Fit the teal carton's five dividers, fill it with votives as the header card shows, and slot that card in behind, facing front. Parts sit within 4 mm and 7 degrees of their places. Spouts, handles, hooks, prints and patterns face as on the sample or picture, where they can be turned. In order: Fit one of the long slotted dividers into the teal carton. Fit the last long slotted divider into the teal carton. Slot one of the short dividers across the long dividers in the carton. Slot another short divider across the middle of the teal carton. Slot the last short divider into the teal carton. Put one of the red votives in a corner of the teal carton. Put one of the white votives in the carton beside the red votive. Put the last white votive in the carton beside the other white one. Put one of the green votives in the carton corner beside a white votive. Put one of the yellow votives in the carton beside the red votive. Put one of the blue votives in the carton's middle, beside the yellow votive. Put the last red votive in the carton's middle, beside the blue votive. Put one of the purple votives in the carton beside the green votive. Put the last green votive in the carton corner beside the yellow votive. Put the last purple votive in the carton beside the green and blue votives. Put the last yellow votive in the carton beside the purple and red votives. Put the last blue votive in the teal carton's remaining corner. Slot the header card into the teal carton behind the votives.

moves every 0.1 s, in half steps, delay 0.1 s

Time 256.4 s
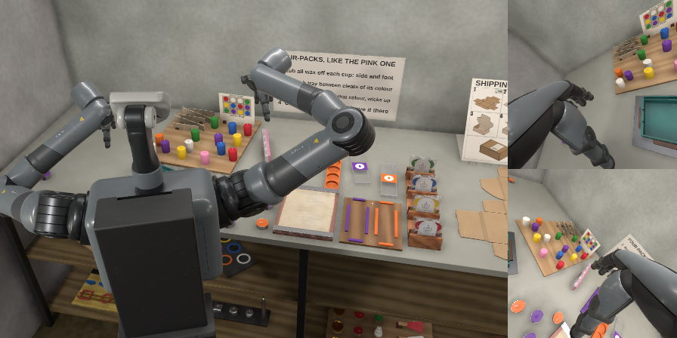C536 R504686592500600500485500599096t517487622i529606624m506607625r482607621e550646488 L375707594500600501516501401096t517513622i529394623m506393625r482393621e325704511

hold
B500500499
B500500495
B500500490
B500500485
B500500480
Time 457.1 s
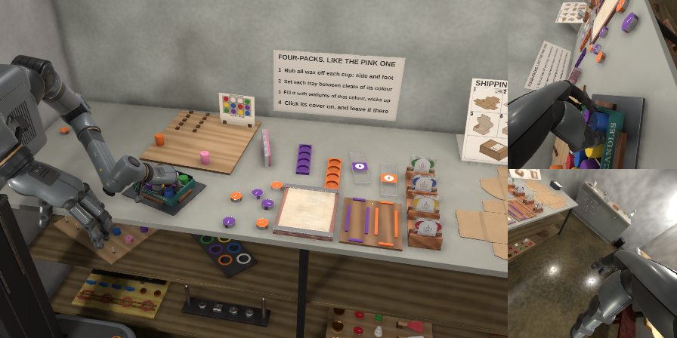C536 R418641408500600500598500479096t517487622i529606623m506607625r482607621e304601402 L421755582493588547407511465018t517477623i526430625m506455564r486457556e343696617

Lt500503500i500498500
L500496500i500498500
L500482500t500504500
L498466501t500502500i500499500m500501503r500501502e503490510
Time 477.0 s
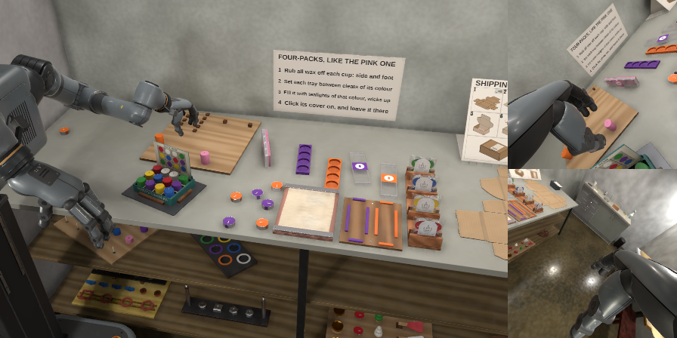C536 R418641408500600500598500479096t517487622i529606623m506607625r482607621e304601402 L438708607508599514444516419044t517483623i526423625m506423624r487460566e345687626

hold
hold
hold
hold
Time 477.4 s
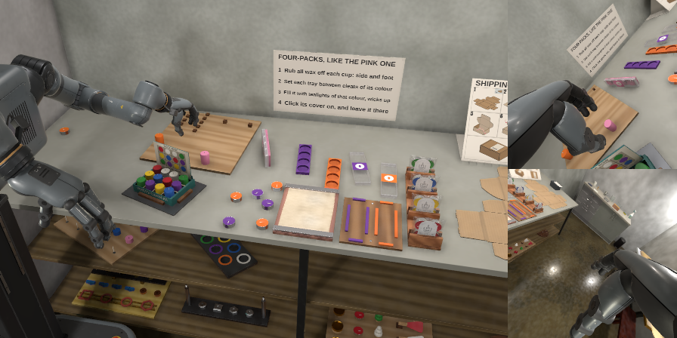C536 R418641408500600500598500479096t517487622i529606623m506607625r482607621e304601402 L438708607509599514444516419045t516484623i526423625m506422624r487460566e345687626

hold
hold
hold
hold
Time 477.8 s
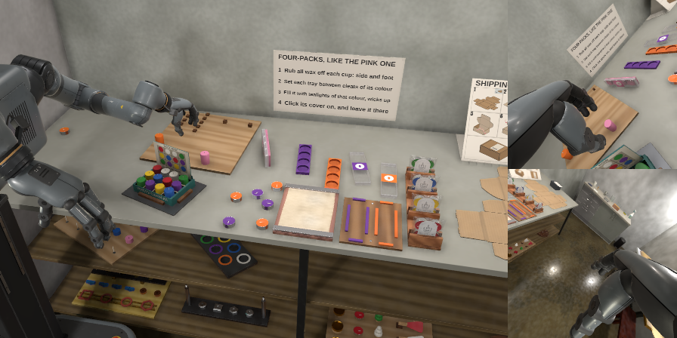C536 R418641408500600500598500479096t517487622i529606623m506607625r482607621e304601402 L438708607509599514444516419045t516484623i526423625m506422624r487460566e345687626

done
